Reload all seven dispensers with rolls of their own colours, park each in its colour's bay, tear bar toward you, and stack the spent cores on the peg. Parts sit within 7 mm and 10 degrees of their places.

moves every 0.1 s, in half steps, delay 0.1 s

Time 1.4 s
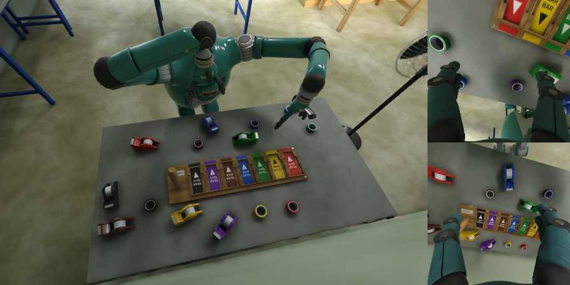C560 R493641382500600500590500544126t500425646i512574647m488574647e423604370 L592682386500600500410500457126t500575645i512426647m488426647e617637455

hold
R500502500 L500502500
Re497494501 L500504500e499494502
R501502498e494486501 Le499486502
R501502498e493478503 L500502500e498480503
Re492474505 Le495476504
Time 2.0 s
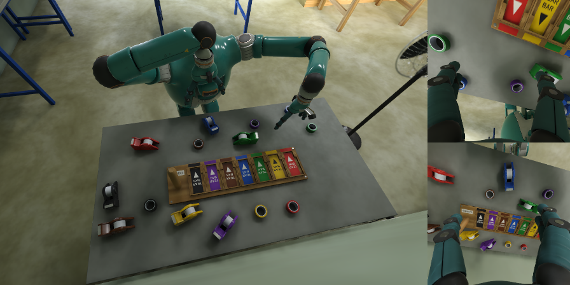C560 R493641382500600500590500544126t500425646i512574647m488574647e422603370 L592682386500600499410500457126t500575645i512426647m488426647e617635455

Re491468506 L500506500e495472504
Re492464509 Le492470505
Re492462512 Le490466505
Re493462515 Le488468504
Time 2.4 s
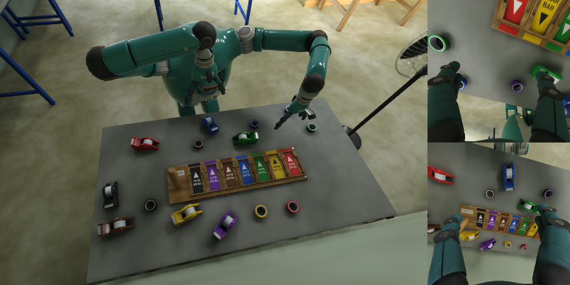C560 R493641382500600500590501544126t500425646i512574647m488574647e420596371 L592682385500600500410500457126t500575645i512426647m488426647e615629456

Re494462517 L500500500e485470505
R500500500e495466516 Le485474505
Re497472515 L502500501e485478505
R500500500 L502500501e490484505
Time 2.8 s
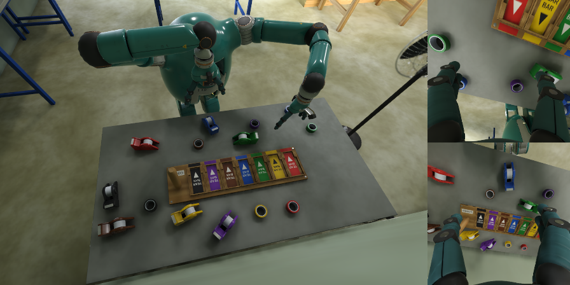C560 R493641382500600500590501544126t500425646i512574647m488574647e419586376 L592682385500600500410500457126t500575645i512426647m488426647e612621457

L500496500e493488503
hold
L500498500
hold
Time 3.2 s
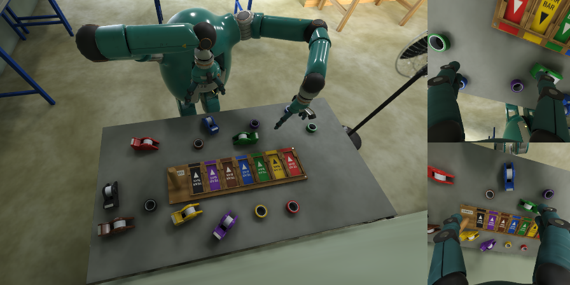C560 R493641382499600500590500544126t500425646i512574647m488574647e419585376 L592683386500600500410500457126t500575645i512426647m488426647e611620458

hold
hold
L501492498497488501500t500496500i500504500m500504500
L503486495495472504500t500488500i500512500m500512500
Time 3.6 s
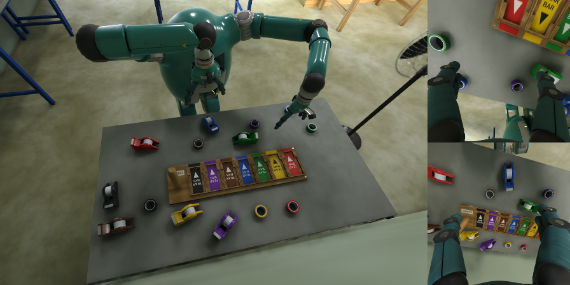C560 R493641382500600500590500544126t500425646i512574647m488574647e419585376 L592682386500600500410500457126t500575645i512426647m488426647e611620458

L508476491495452508500t500488500i500512500m500512500
L509470489493436510500t500490500i500511500m500511500
L510466488492426512500t500493500i500511500m500511500
R500498500 L510464488493422515500t500494500i500511500m500511500
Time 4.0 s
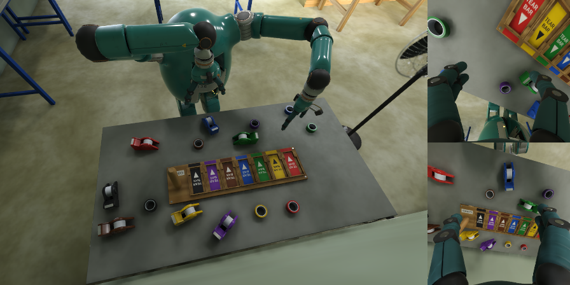C560 R493641382500600500590500544126t500425646i512574647m488574647e418585377 L593678384496600495430493429106t500563646i512439647m488439647e611619460

L511466486496422517500t500495500i500511500m500511500
L511468486498422518500t500494500i500511500m500511500
L511472483501424517500t500493500i500504500m500504500e497484505
L509474482502424518500t500492500i500504500m500504500
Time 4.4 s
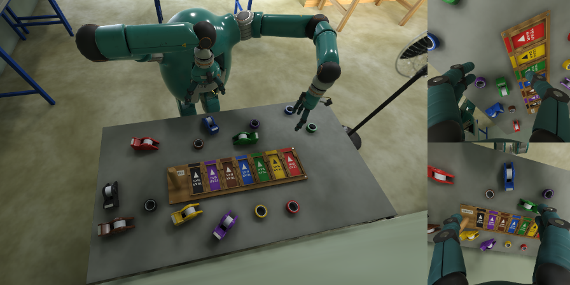C560 R493641382500600500590500544126t500425646i512574647m488574647e418585377 L595670380488598486489485402084t500555646i512453647m488453647e612616462

L508478481504422519500t500491500i500503500m500503500
L508486481507424519500t500501500
L508486477508424517500t500492499i500510499m500510499
L508490477511424517500t500498500i500501500m500501500
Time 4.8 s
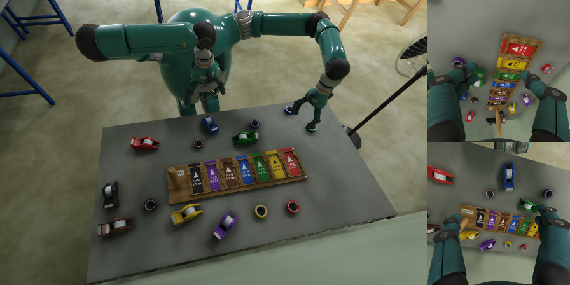C560 R493641382500600500590500544126t500425646i512574647m488574647e418585377 L597666377484597482540490409074t500547646i512456647m488456647e611615461

L506494476512422518500t500496500i500499500m500499500
L506498476512422518500
L507504474512424518500
L507508471512424518500
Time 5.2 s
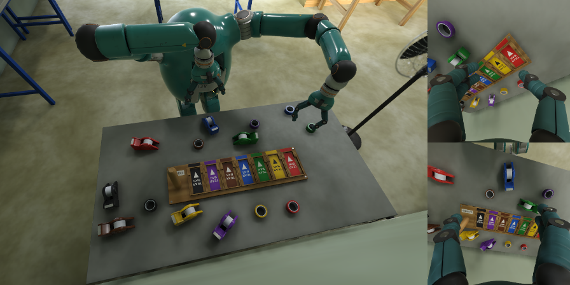C560 R493641382500600500590500544126t500425646i512574647m488574647e418585377 L599665371481596480588507453069t500544646i512458647m488458647e608614456

L508514469512424515500
L511520469512424515500e485500476
L511528469512424515500
L510532466510422514500
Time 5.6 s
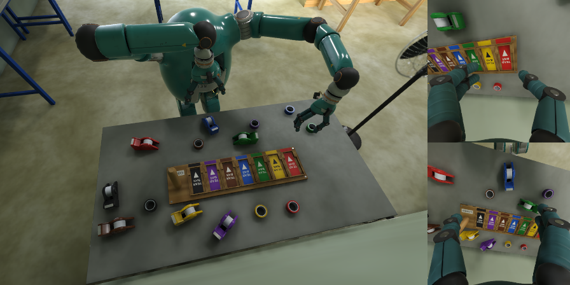C560 R493641382500600500590500544126t500425646i512574647m488574647e418585377 L600668365481596479598520501069t500544646i512457647m488457647e606615451

L510538466509424515500
L511540464507424514500
L511542464507426514500
L511540469506432513500
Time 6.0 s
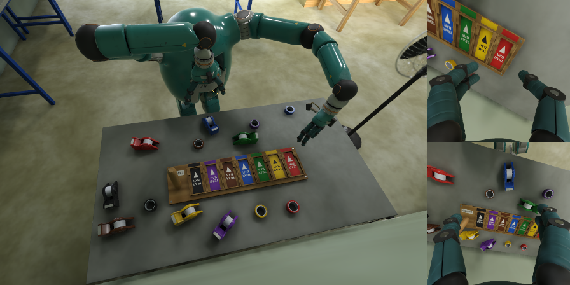C560 R493641382500600500590500544126t500425646i512574647m488574647e418585377 L603676357483595476578528556069t500544646i512457647m488457647e602618445

L508532477504446512500
L505520484502464508500
L503510492501482503500
hold
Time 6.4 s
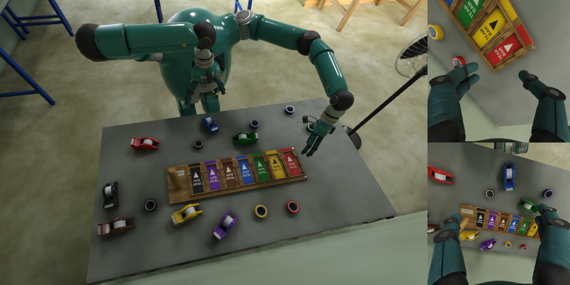C560 R493641382500600500590500544126t500425646i512574647m488574647e418585377 L605683351485595473546531583069t500544646i512457647m488457647e600622440

hold
hold
hold
B500498497
B500495492
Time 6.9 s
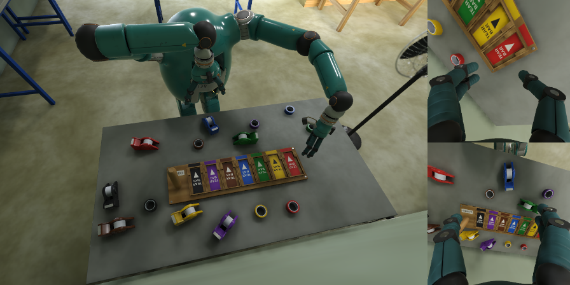C560 R492641382500600500590500544126t500425646i512574647m488574647e418585377 L604683351485595472544531584069t500544646i512457647m488457647e599622440

B499491487
B499486482
B499483477
B499480472
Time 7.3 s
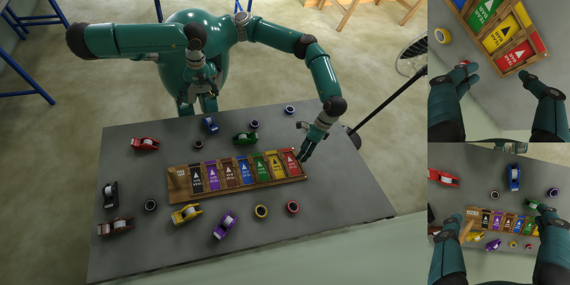C560 R484641380500600500592500540126t500425646i512574647m488574647e411585378 L595683344484595473548531582069t500544646i512457647m488457647e595622435

B498476467
B498473463
B498471459
L498498499 B497469455
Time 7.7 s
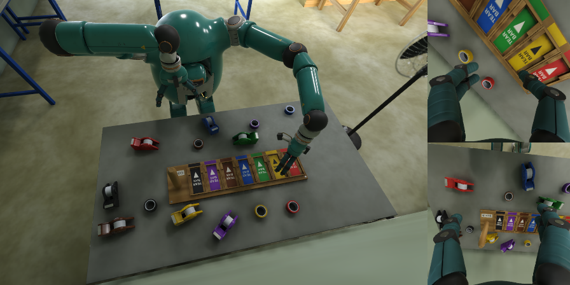C560 R464641376500600500595500530126t500425646i512574647m488574647e393585381 L570683329481595475556531576069t500544646i512457647m488457647e581622420

B497467452
B497465451
B497463449
B496462448
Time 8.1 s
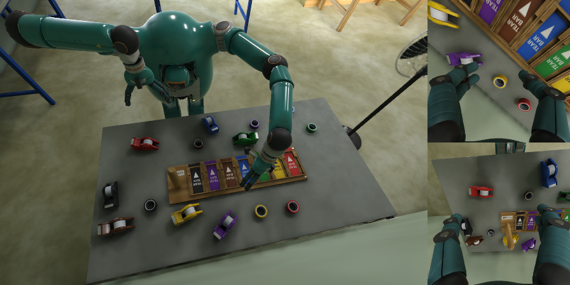C560 R432641375500600500599500514126t500425646i512574647m488574647e359585393 L528683310477595479568531566069t500544646i512457647m488457647e551622397

B496462447
B496462446
B497463447
B497463448
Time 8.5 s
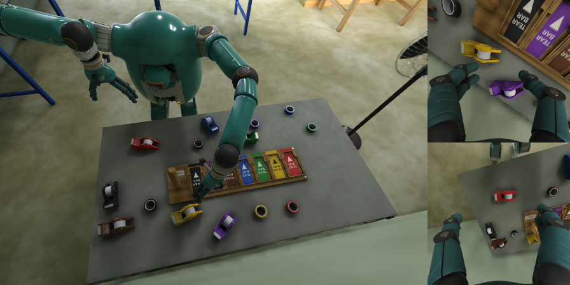C560 R404641379500600500600500500126t500425646i512574647m488574647e338585405 L490683301475595482577531556069t500544646i512457647m488457647e529622385

B497464449
B497466451
B497468454
B497469457
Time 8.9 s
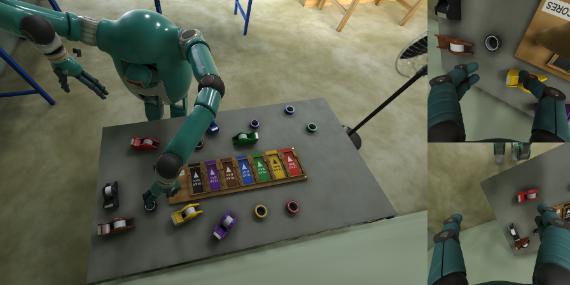C560 R375641386500600500599500484126t500425646i512574647m488574647e314585423 L448683296472595486585531543069t500544646i512457647m488457647e499622373

B498472461
B498474464
B498477468
B499481473
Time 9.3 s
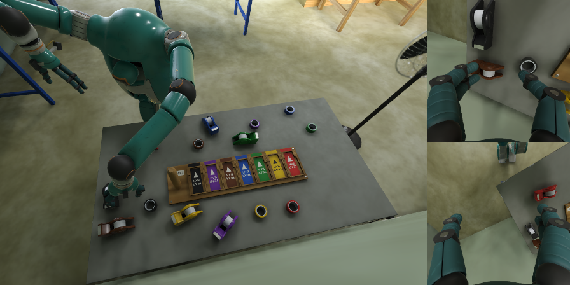C560 R354641395500600500596500473126t500425646i512574647m488574647e297585439 L416683297471595489589531533069t500544646i512457647m488457647e475622367

B499485478
R504500498 B499488483
B499492489
B500496494
